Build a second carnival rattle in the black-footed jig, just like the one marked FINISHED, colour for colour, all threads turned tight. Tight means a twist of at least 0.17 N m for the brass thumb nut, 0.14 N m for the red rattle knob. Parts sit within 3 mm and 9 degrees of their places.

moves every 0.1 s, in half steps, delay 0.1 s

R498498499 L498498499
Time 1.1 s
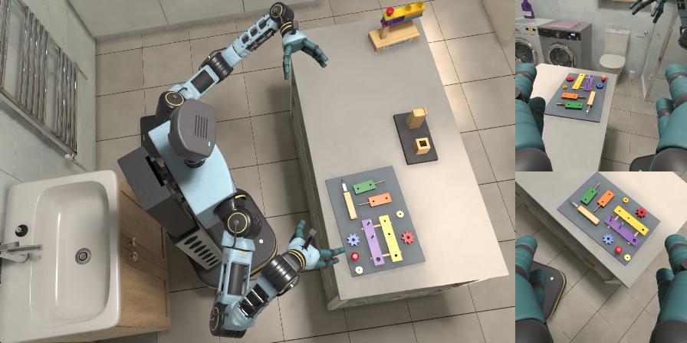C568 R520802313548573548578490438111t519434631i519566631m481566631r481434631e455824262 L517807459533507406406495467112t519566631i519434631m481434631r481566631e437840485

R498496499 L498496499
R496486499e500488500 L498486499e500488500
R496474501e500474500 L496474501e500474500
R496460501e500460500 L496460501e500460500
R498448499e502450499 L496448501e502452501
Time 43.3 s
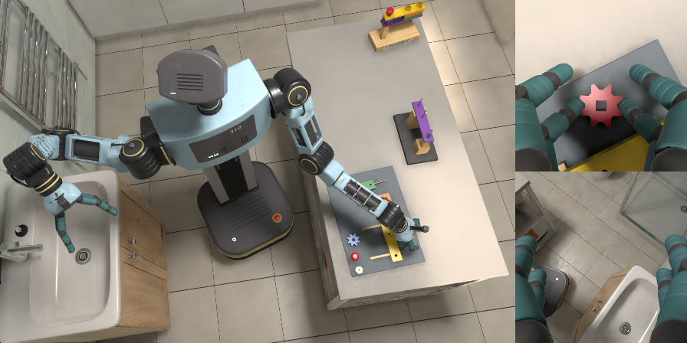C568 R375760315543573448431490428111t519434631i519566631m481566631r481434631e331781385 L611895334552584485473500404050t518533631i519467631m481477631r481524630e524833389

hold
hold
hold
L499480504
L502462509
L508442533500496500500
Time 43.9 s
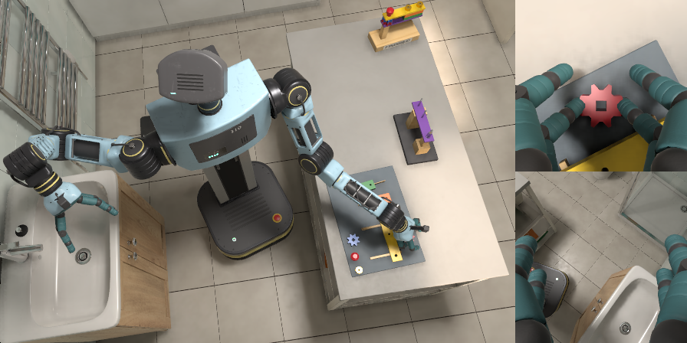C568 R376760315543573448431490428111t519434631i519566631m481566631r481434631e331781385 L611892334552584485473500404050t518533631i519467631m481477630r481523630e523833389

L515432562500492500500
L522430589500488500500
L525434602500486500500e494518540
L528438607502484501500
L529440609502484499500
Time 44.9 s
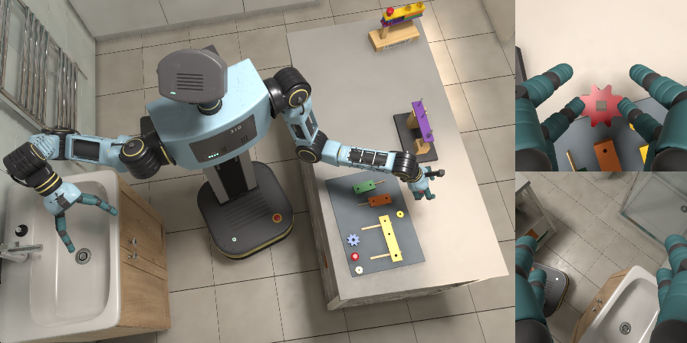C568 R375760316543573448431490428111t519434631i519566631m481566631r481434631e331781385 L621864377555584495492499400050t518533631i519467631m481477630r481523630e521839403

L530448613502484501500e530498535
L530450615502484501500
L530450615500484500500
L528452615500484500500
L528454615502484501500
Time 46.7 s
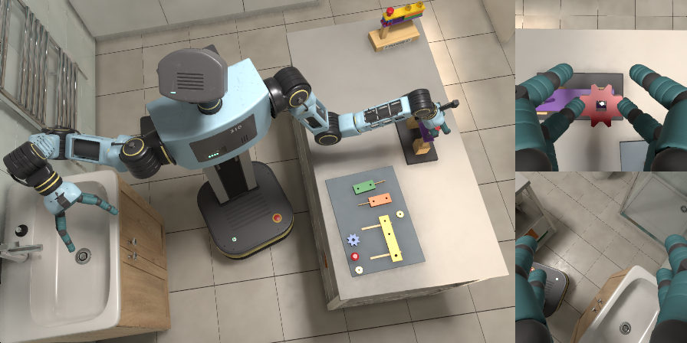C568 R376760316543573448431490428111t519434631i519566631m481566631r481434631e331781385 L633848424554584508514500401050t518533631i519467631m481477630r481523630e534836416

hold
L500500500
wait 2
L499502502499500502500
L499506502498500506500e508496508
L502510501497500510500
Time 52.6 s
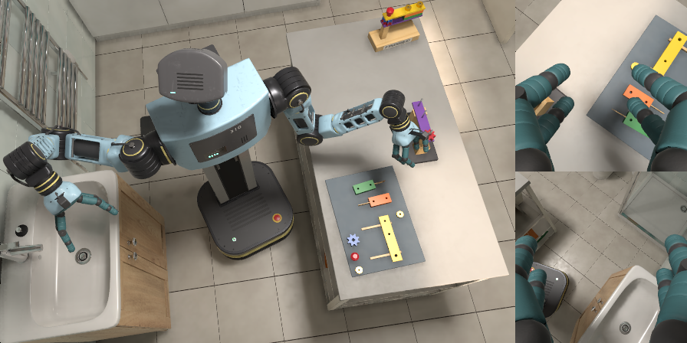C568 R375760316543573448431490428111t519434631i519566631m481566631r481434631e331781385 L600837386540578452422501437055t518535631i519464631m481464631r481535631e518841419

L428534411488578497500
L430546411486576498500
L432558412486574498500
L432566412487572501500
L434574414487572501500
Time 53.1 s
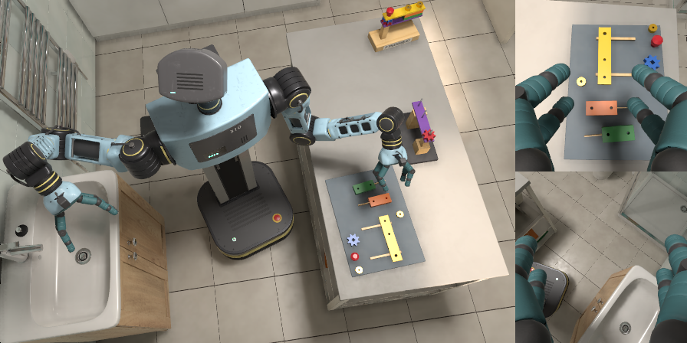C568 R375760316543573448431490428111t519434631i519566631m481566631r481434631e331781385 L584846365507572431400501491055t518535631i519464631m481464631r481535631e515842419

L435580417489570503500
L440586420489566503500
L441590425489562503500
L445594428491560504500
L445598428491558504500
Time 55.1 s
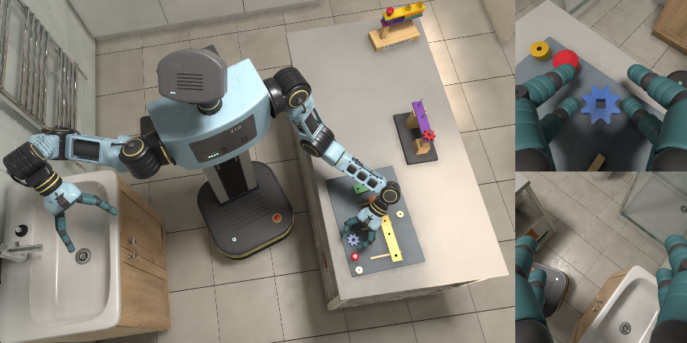C568 R375760316543573448431490428111t519434631i519566631m481566631r481434631e331781385 L557893332448563442426500567048t518533631i519468631m481468631r481531631e526838407

hold
hold
L499500502
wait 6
L501498502m500508501r500492501
Lm500513498r500488498
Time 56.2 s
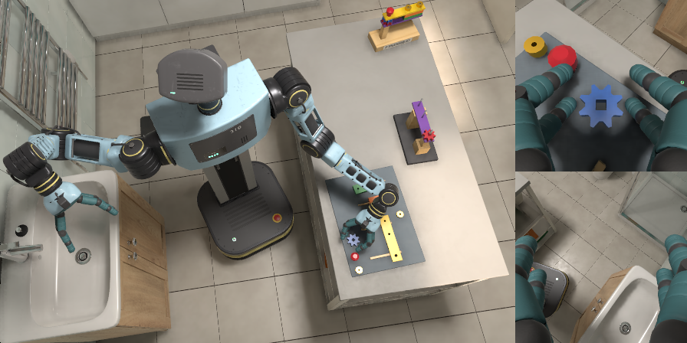C568 R375760316543573448431490428111t519434631i519566631m481566631r481434631e331781385 L557895332448563442425500567050t518533631i519467631m481468631r481531631e526838406

Lm500513497r500487497
L499500502m500513497r500487497
Lm500513496r500487496
L499500502
hold
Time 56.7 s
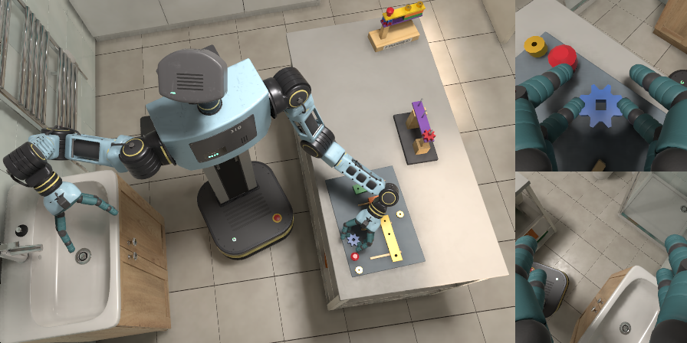C568 R375760316543573448431490428111t519434631i519566631m481566631r481434631e331781385 L557895332448563442425500567050t518533631i519467631m481476630r481523630e526838406

hold
hold
L501480502
L505460505
L519434524500494500500
L534418544500488500500
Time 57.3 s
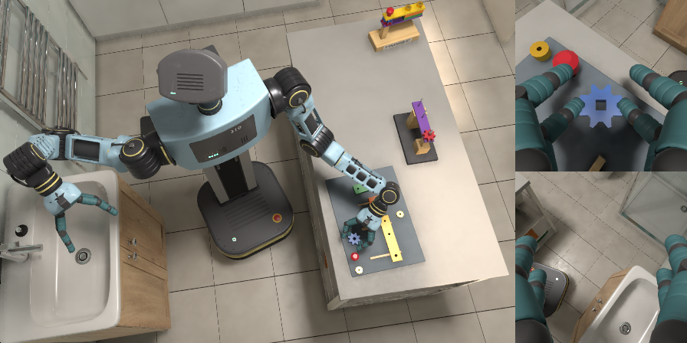C568 R375760315543573448431490428111t519434631i519566631m481566631r481434631e331781385 L558888333449563442425500566050t518533631i519467631m481476630r481523630e525839408

L548408562500484500500
L555408572499482502500e499504535
L560412578498480501500e507500535
L564416581499480502500e521494553
L565418581500478500500e536486576
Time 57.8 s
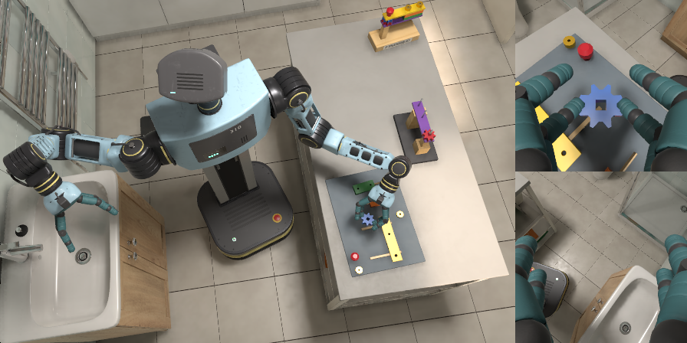C568 R375760316543573448431490428111t519434631i519566631m481566631r481434631e331781385 L570868349459563435416500554050t518533631i519467631m481476630r481523630e525840418

L567422584500478500500e542480583
L568426586498478501500e537476578
L570430589498476501500e537472572
L573434592499476502500e534468567
L575442592500474500500e529470553
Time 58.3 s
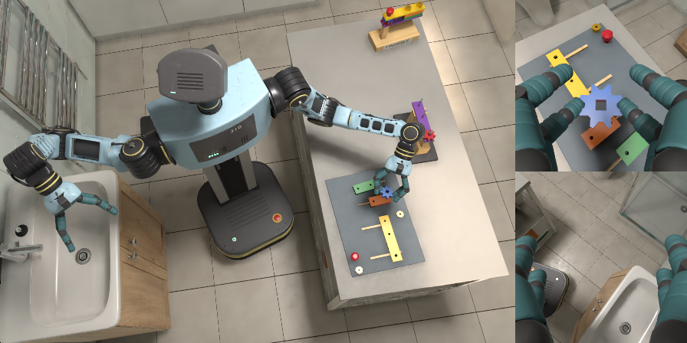C568 R376760316544573448431490428111t519434631i519566631m481566631r481434631e331781385 L586852368471563428407500537050t518533631i519467631m481476630r481523630e533834436

L575448594500474500500e528468553
L576454596500474500500e525466554
L578462597500474500500e525466546
L579472599500472500500
L579482599500470500500
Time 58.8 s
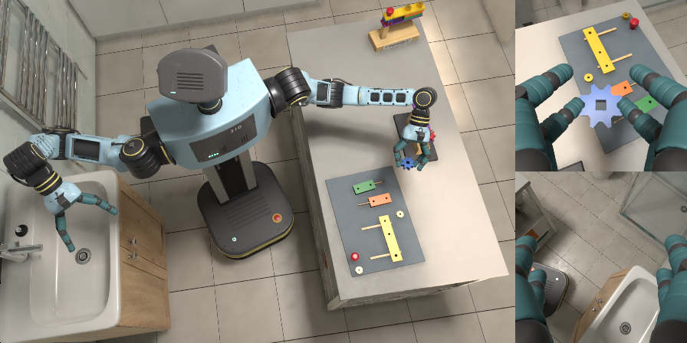C568 R376760316544573448431490428111t519434631i519566631m481566631r481434631e331781385 L604842390486563423402500518050t518533631i519467631m481476630r481523630e539827446

L581490600500470500500
L581500600501470498500
L581508600502472499500
L579518599502470499500
L575524594502472499500
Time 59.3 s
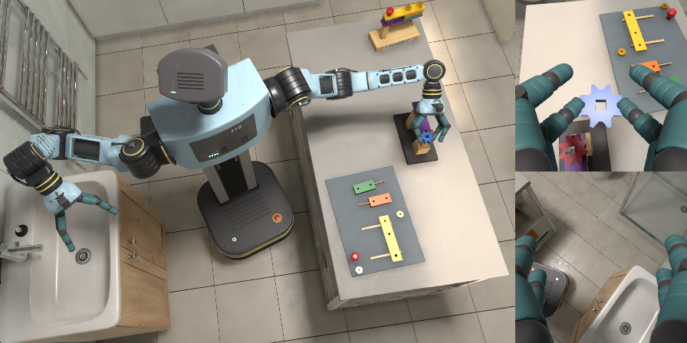C568 R376760316544573448431490428111t519434631i519566631m481566631r481434631e331781385 L623842412503562422400500495050t518533631i519467631m481476630r481523630e546819450

L553532568502480499500
L526534534
L510526511
hold
hold
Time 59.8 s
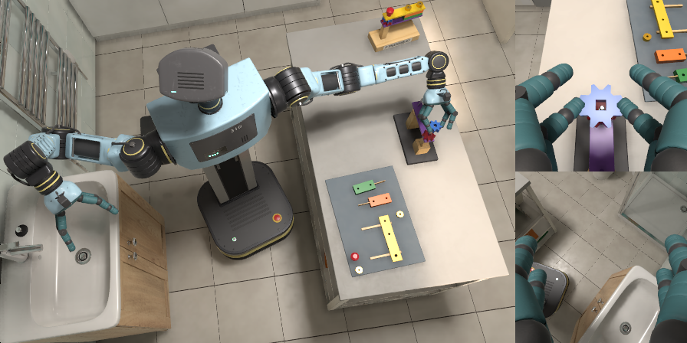C568 R376760316543573448431490428111t519434631i519566631m481566631r481434631e331781385 L630848421510563423401500487050t518533631i519467631m481476630r481523630e549816450

L498500499502498501500
hold
hold
hold
L499504498502500499500
L497508495506500500500
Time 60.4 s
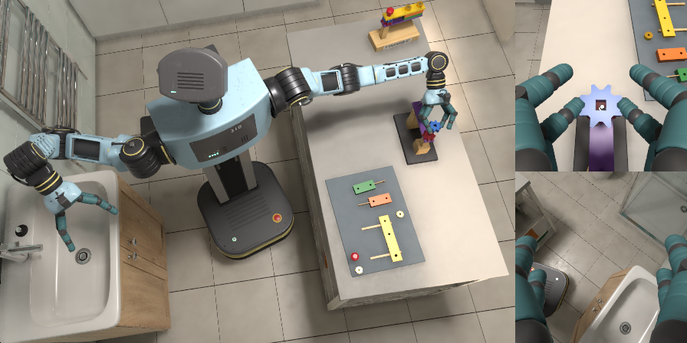C568 R376760316543573448431490428111t519434631i519566631m481566631r481434631e331781385 L630848421511564424401500486050t518533631i519467631m481476630r481523630e549816450

L498510493508498500500
L497510495
L499512498
L498514499502500501500
L498514499
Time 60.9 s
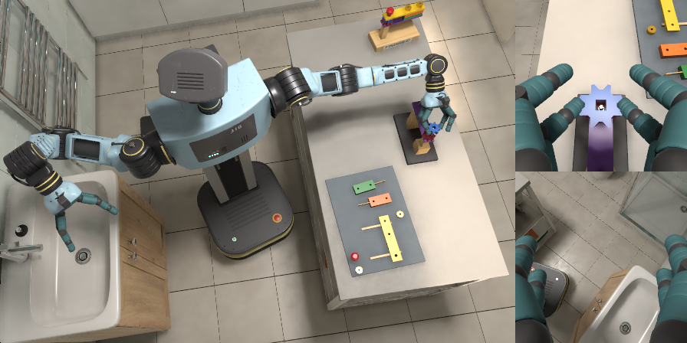C568 R376760316543573448431490428111t519434631i519566631m481566631r481434631e331781385 L630851420511567426401501485050t518533631i519467631m481476630r481523630e548817450

L499512498
L499512498
L498512499
L500512500
L500512500
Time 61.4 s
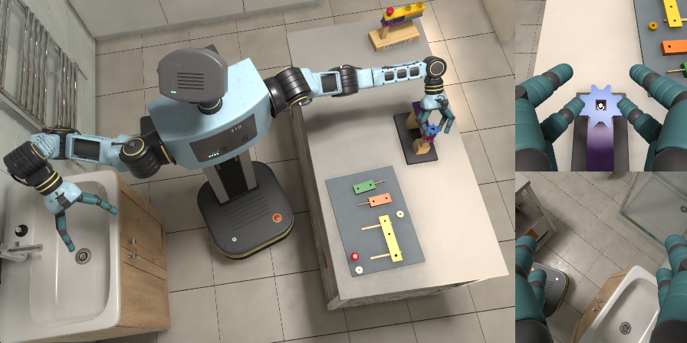C568 R376760316543573448431490428111t519434631i519566631m481566631r481434631e331781385 L630854420511567426401501485050t518533631i519467631m481476630r481523630e548817450

L500512500
L498512499
L498514499
L498514499
L500512500
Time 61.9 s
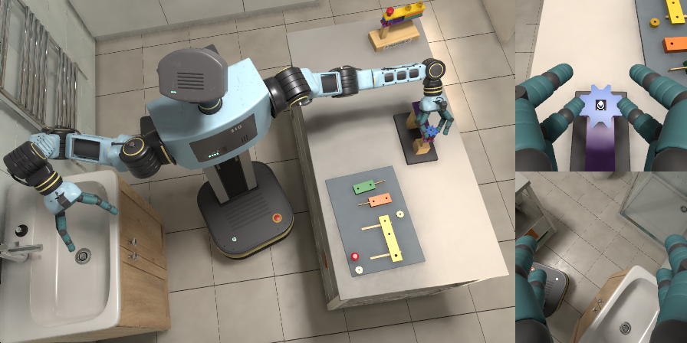C568 R376760316543573448431490428111t519434631i519566631m481566631r481434631e331781385 L630858420511567426401501485050t518533631i519467631m481476630r481523630e548818449

L500512500
L500512500
L498512499
L499512498
L498512499
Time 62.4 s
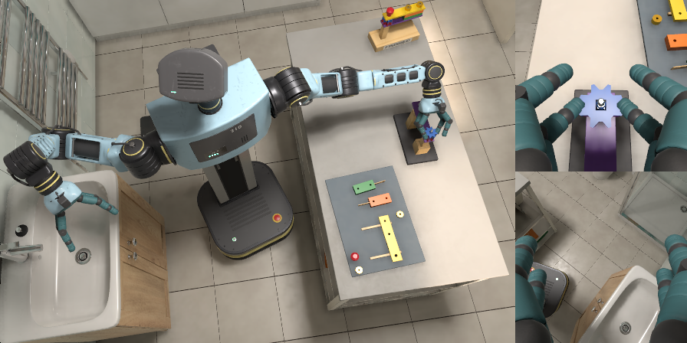C568 R376760316543573448431490428111t519434631i519566631m481566631r481434631e331781385 L630860420511567426401501485050t518533631i519467631m481476630r481523630e549818448

L498508499
L500498500
hold
hold
hold
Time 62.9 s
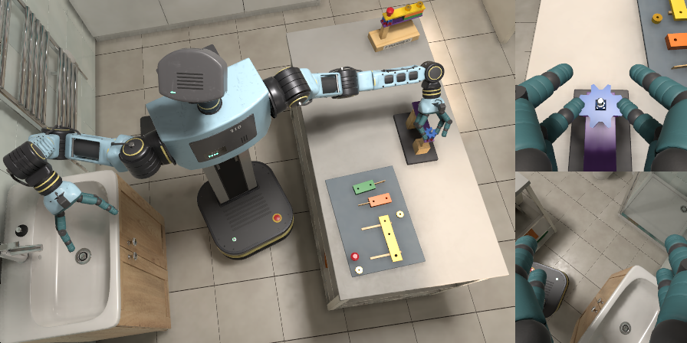C568 R376760316543573448431490428111t519434631i519566631m481566631r481434631e331781385 L630861420511567427401501485050t518533631i519467631m481476630r481523630e549818448

L498500499
hold
Lm500510497r500491497
Lm500504499r500496499
L500498500t500501500i500499500m500499500r500501500
L498496499t500503500i500497500m500497500r500503500
L498494499m500496500r500504500
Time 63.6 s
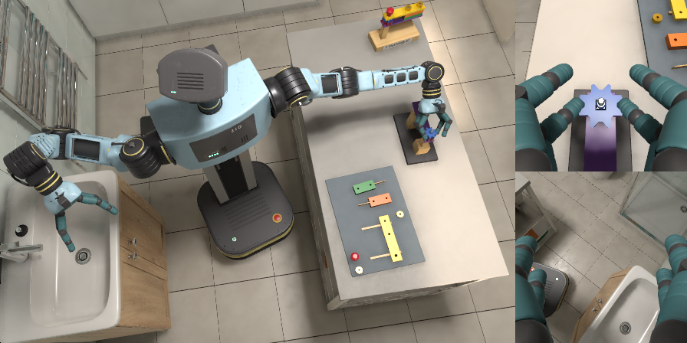C568 R376760316543573448431490428111t519434631i519566631m481566631r481434631e331781385 L630861421511567427401501485051t518534631i519467631m481475630r481525630e549818448

L499480504t500501500i500499500
L497462510500502500500m500495500r500505500
L486444507506510500500m500493501r500507501
L469436498512520501500
L448446476520536501500r500505501
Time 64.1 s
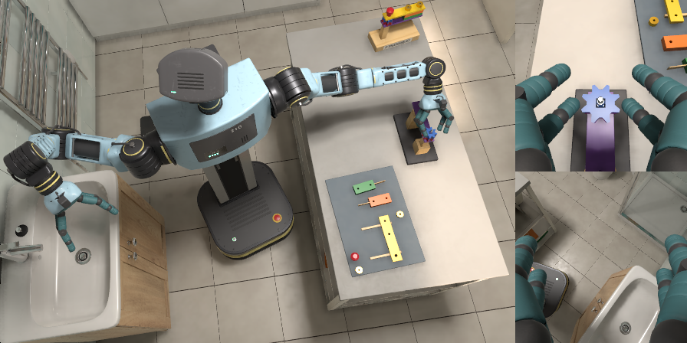C568 R376760316543573448431490428111t519434631i519566631m481566631r481434631e331781385 L629853422509568428401501489054t518535631i519465631m481468630r481532630e548817451

L429464455529552501500m500498500
L419486439536562497500m500498500e495490519
L414502434537564493500e493486525
L410516433536566491500e494480531
L408528434534566488500e496476530
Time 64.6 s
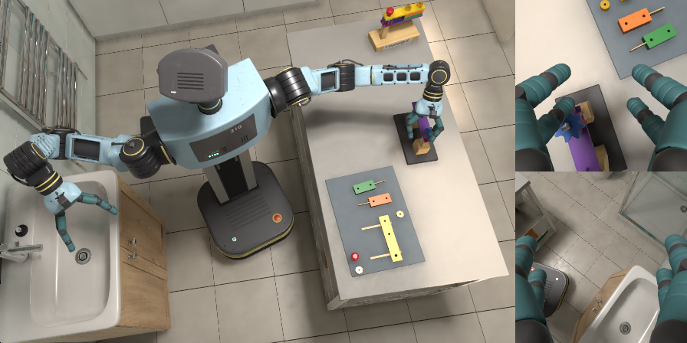C568 R376760316543573448431490429111t519434631i519566631m481566631r481434631e331781385 L612849411486585449404502529054t518535631i519465631m481465631r481535631e546815456

L408540434533566486500e498480522
L410552435529566483500e501486513
L412562435526564480500
L413572438525562477500
L415580438521560475500
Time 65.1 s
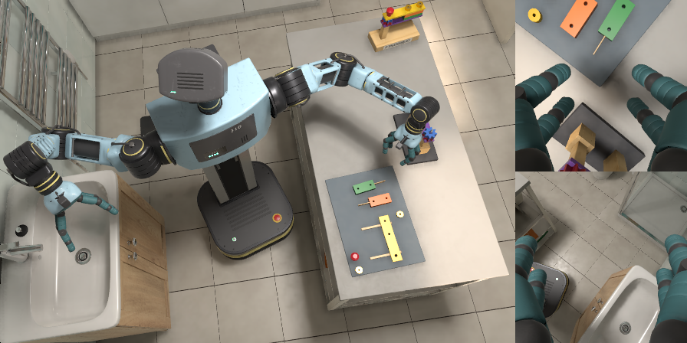C568 R376760316543573448431490429111t519434631i519566631m481566631r481434631e331781385 L592860397481596481431501572054t518535631i519465631m481465631r481535631e546812459

L418586443517558474500
L421592446513556473500
L426594450511552474500
L448578463507536481500
L472558480
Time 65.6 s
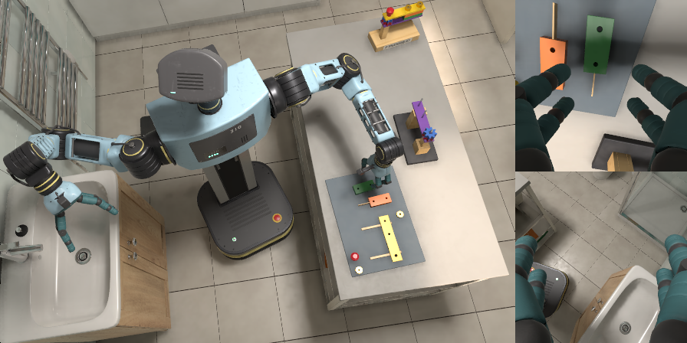C568 R375760316543573448431490429111t519434631i519566631m481566631r481434631e331781385 L574880386498600500467499594054t518535631i519465631m481464631r481535631e548813455

L489532493499506498500
hold
L499504502
hold
hold
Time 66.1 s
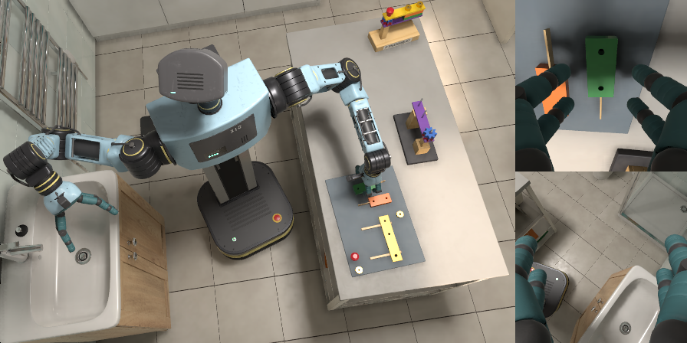C568 R376760316543573448431490428111t519434631i519566631m481566631r481434631e331781385 L572886384500600500472500596054t518535631i519465631m481464631r481535631e548814454

hold
hold
L500520500t500498500i500503500m500503500r500497500
L500540500t500493499i500510499m500510499r500490499
L500552500t500497500i500505500m500505500r500495500
L500552500t500500501i500499500m500499500r500501500
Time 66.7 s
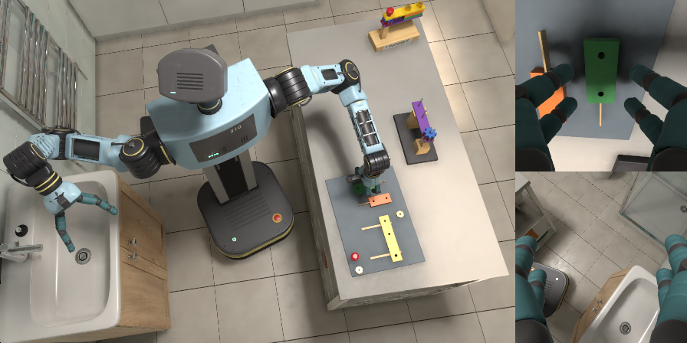C568 R375760316543573448431490428111t519434631i519566631m481566631r481434631e331781385 L572891384500600500471500596044t518531630i519471630m481470630r481529630e547816453

L500542500i500496501
L500528500
hold
hold
hold
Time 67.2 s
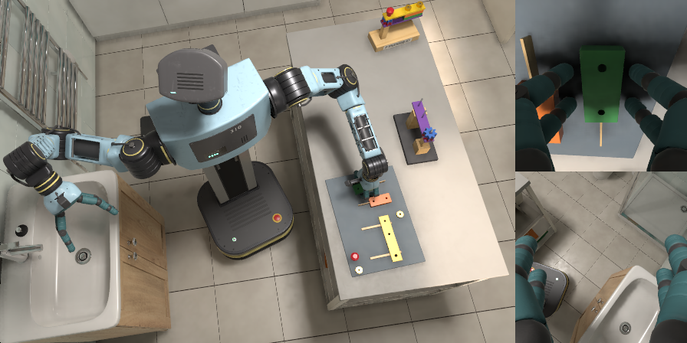C568 R375760316543573448431490428111t519434631i519566631m481566631r481434631e331781385 L572897384500600500472500596049t518533632i519467631m481467631r481533631e546818451

Lt500494500i500506500m500506501r500494501
Lt500488500i500512500m500512501r500488501
Lt500487499i500512499m500512500r500488500
Lt500494500i500506500m500506500r500494500
Lt500495498i500507498m500507498r500493498
Lt500487495i500521493m500521493r500480493
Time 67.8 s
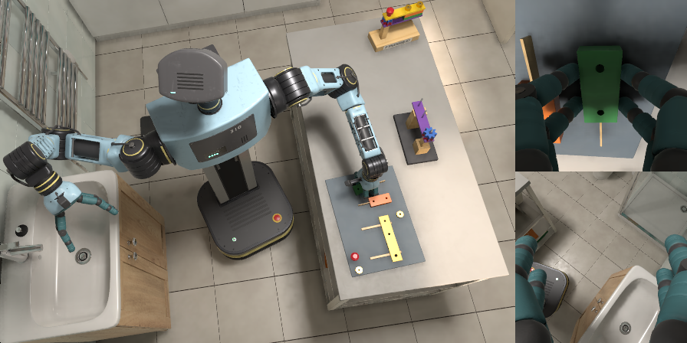C568 R375760316543573448431490428111t519434631i519566631m481566631r481434631e331781385 L572897384500600500472500596032t518523632i519475632m481475632r481524632e546818451

Lt500478491i500533485m500532485r500468485
Lt500476490i500537482m500536482r500465483
L500498500
L500482500
L503460505500502500500
L516432519500514500500
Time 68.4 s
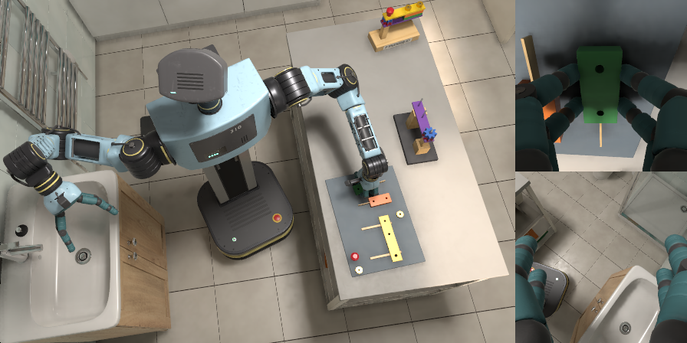C568 R376760316543573448431490428111t519434631i519566631m481566631r481434631e331781385 L572896384500600500472500596029t518521631i519476631m481477631r481522631e546817452

L528414534500526500500
L539402548499538502500
L547400558502544501500
L552400563502548501500
L553404566502550501500
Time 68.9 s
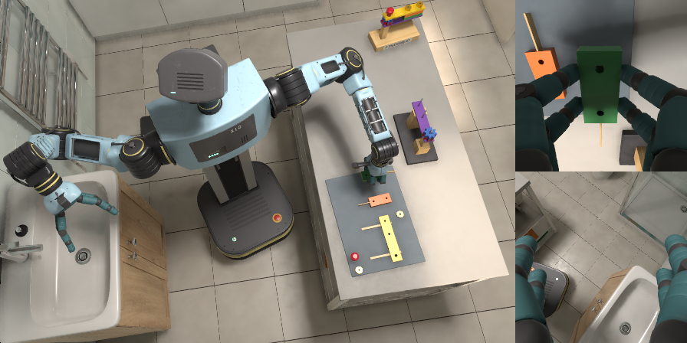C568 R376760316543573448431490428111t519434631i519566631m481566631r481434631e331781385 L580876393500600499495501600029t518521630i519476631m481477631r481522631e549804463

L556408569502552501500e475490531
L559412573502554501500e475500523
L562420578502558501500e481498518
L565426581502562501500
L571434585502564499500
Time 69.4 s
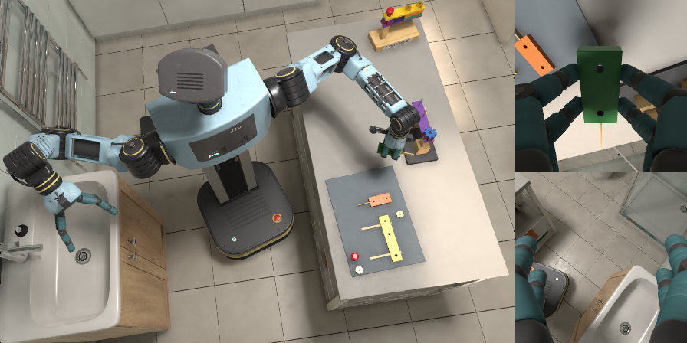C568 R375760316543573448431490428111t519434631i519566631m481566631r481434631e331781385 L593855409500600499537501593029t518521630i519476631m481477631r481522631e544802468

L572442589502566499500
L575454592502570499500e506490500
L576468595502572499500e512490495
L578484597502572499500
L580498597502574499500e521484489
